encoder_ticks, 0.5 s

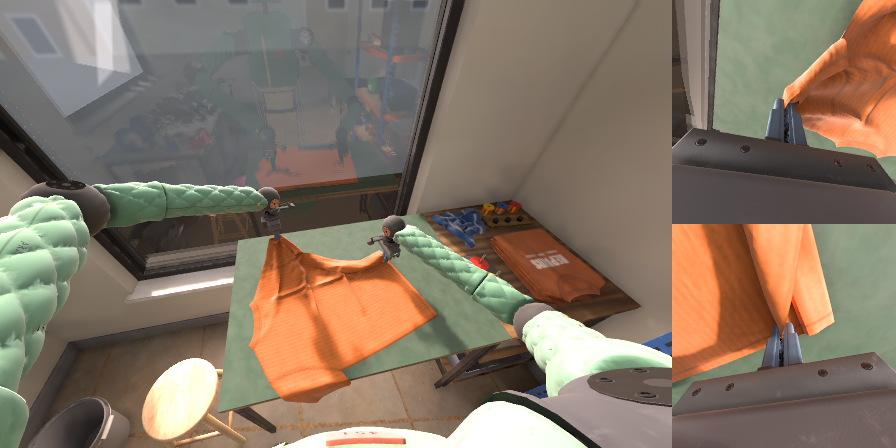R joints 25 40 -37 90 -135 87 -70, 747 -369 36, 3 0 -100, 99 13 3, 3. L joints 83 22 -115 74 -91 60 -28, 888 88 135, 3 0 -100, -99 -14 -3, 3. Torso joints 916. Base. Head -12 43. Camera 149 -20 879, 71 -15 -69, -20 -98 0
2329,2505,1625,3072,511,3036,1252,3,2996,2303,735,2895,1016,2734,1729,3,916,0,0,2048,1915,2537

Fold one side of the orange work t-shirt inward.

2337,2515,1647,3093,508,3018,1248,2,3002,2304,717,2913,960,2695,1775,2,915,0,0,2048,1915,2537
